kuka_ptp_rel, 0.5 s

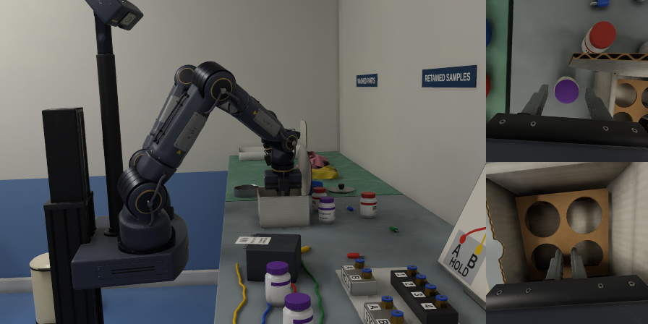R joints -18 38 3 95 -14 50 -52, 477 -38 48, 2 19 -98, 99 -14 0, 12. L joints -10 29 6 97 -34 46 26, 533 135 94, 30 -4 -95, -14 -99 0, 62. Torso joints 466. Base. Camera 142 -1490 429, 14 98 -15, 99 -15 -4

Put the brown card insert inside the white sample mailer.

R: PTP_REL {A1 0.24, A2 1.28, A3 -0.49, A4 0.65, A5 -0.11, A6 -1.95, A7 -0.23}
R: GRIP(29.5)
L: PTP_REL {A1 0.08, A2 1.06, A3 -0.59, A4 0.83, A5 -0.72, A6 -1.88, A7 0.72}
L: GRIP(37.7)
